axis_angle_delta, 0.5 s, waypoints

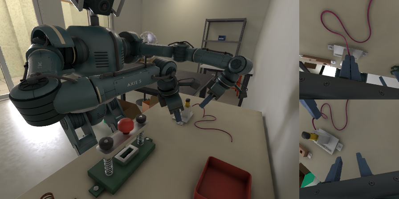R 476 -18 85, 11 45 -88, 64 -71 -28, 36. L 536 127 89, -48 -1 -88, 0 -100 1, 0. Base. Camera 647 -491 356, -49 78 -40, 84 54 3

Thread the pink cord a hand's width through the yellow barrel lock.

right position: 0.0 0.0 0.0
left position: 0.0 0.1 0.4; rotation: 0.19 0.68 0.71 0.7
